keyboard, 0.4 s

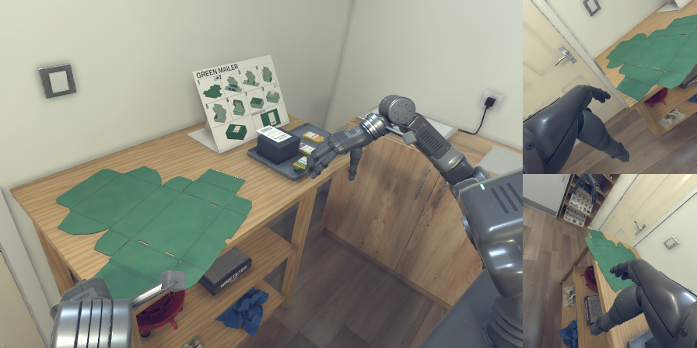R 231 486 734, -18 98 -5, -95 -19 -26, 96, tips 15 -12 123, 21 106 124, 4 106 125, -13 107 122, -28 104 102. L -195 531 320, 1 99 16, 64 12 -76, 96, tips 15 12 123, 23 -106 124, 6 -106 125, -10 -40 66, -21 -39 60. Base. Camera 1531, 5 56 82, 100 -9 0

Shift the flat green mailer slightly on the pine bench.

L> d34 w69 i3 e5 j4
